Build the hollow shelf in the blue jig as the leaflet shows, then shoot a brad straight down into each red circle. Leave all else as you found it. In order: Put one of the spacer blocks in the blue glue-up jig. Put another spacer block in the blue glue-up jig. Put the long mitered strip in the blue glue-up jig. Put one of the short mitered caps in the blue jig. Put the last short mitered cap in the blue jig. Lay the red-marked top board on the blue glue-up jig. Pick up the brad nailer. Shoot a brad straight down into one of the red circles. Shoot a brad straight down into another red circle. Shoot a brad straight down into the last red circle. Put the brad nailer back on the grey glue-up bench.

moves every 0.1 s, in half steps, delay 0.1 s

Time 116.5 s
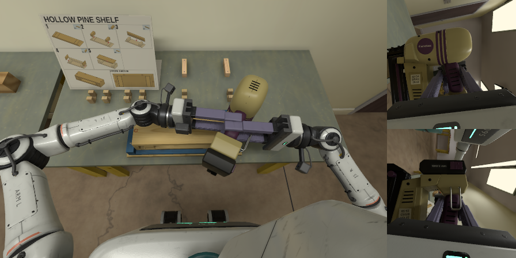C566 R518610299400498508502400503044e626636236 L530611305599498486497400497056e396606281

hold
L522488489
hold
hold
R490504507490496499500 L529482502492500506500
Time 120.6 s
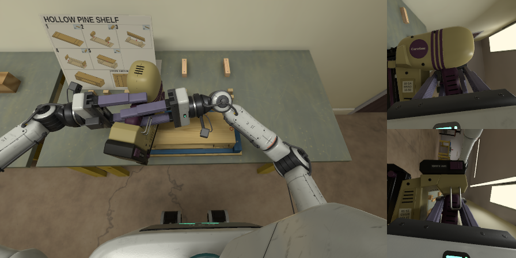C566 R452610307402501478499400503044e576638283 L469610318599500514501400496080e368595243

hold
R505498533481500501500 L501492527487500501500
R511478557470500504500 L502490552475500501500
R515464571463502506500 L500484566470500504500
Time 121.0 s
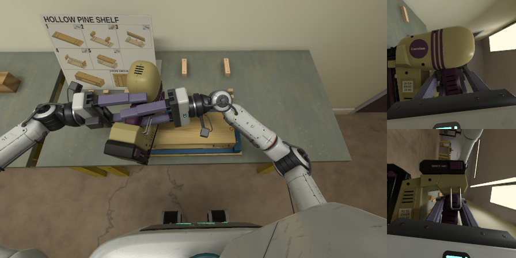C566 R452610308403500478499400505044e575638283 L469610320599501514501400499080e369595245

R515462566469504508500 L495478561469500508500
R512460547480504505500 L494470538480500505500
R510462524 L493464517493498502500
R511466511 L500468508
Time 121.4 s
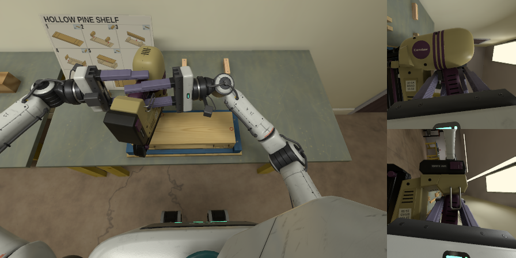C566 R455602321403491479503404527044e571635286 L469606332599506512504402520079e373592255

R514468510 L506472508
R512482508 L505484505
hold
hold
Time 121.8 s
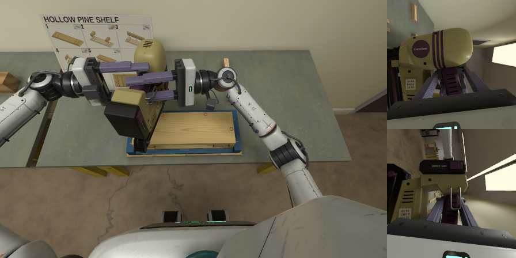C566 R456599324403491479503404527044e571633287 L470602334599507513504402521080e374590256

hold
R511494499499504502500 L499506496e500496500
R515500500497506503500 L500520494
R513504499 L499520496
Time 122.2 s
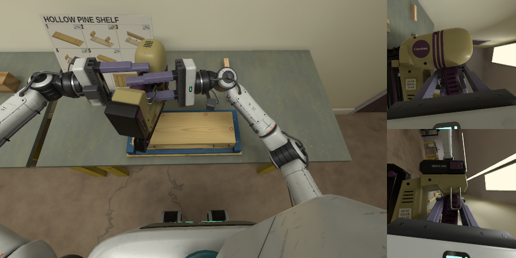C566 R456600324402490480504404527044e572634287 L470603334599507512504402521079e374590256

R505500495 L496514493504500499500
R497508474513500499500 L491512473515500498500
R491524452522500496500 L489518449526500497500
R487534442527498493500 L490520441531500494500
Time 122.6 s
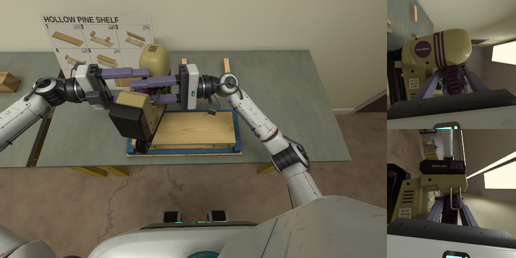C566 R458603322402490482505404526044e574636285 L469607332599505513503401516078e373592255

R489536449522498494500 L488522445529500494500
R492532469514500496500 L492516462520500495500
R497522487507500498500 L498508479511500499500
L500504492
